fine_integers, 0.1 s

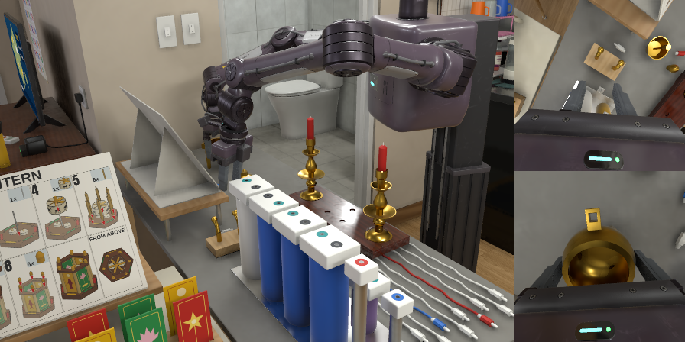R 547 -530 71, 0 0 -100, 64 77 0, 110. L 567 85 211, 12 -12 -98, -71 -71 0, 44. Base. Camera 665 1242 733, -13 -91 -39, -98 17 -5
54746,-53032,7058,10637,29536,-44,11000,56726,8479,21081,28341,-11723,2493,4416,0,0,0

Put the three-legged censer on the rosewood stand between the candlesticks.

54760,-53027,7060,10644,29545,28,7000,56716,8466,21085,28335,-11720,2495,4416,0,-10,4
